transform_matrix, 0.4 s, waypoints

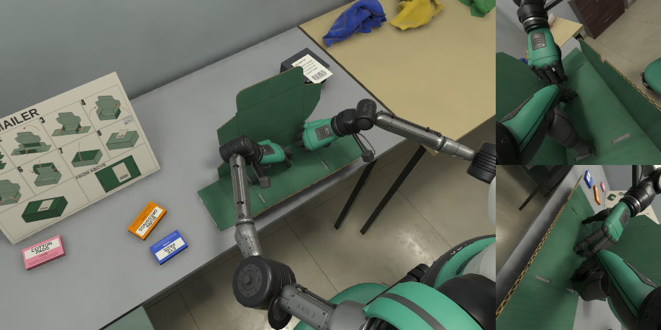R 568 -56 829, 36 -14 -92, 23 97 -5, 0, tips 14 40 123, 21 52 126, 4 51 124, -13 49 121, -29 49 109. L 560 83 814, 2 -3 -100, 0 100 -3, 96, tips 14 13 122, 21 -106 124, 4 -108 125, -13 -107 122, -28 -104 102. Base. Camera 124 456 1777, 44 -29 -85, -52 -85 2
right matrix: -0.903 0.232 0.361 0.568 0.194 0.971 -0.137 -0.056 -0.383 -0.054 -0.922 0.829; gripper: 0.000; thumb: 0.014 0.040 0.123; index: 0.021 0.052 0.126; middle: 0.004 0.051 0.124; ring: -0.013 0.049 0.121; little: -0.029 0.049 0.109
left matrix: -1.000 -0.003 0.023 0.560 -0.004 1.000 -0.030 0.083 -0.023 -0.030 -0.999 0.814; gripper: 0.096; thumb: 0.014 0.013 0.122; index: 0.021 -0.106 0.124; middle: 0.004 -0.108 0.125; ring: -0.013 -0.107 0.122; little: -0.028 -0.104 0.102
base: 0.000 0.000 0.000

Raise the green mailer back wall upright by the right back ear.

right matrix: -0.911 0.239 0.337 0.570 0.202 0.969 -0.140 -0.058 -0.360 -0.059 -0.931 0.813; thumb: 0.022 0.071 0.107; index: 0.019 0.033 0.116; middle: 0.005 0.046 0.122; ring: -0.012 0.044 0.119; little: -0.027 0.048 0.109
left matrix: -1.000 -0.007 0.002 0.559 -0.007 1.000 -0.017 0.086 -0.002 -0.017 -1.000 0.793; gripper: 0.090; thumb: 0.017 0.008 0.123; middle: 0.003 -0.104 0.127
base: 0.000 0.000 0.001
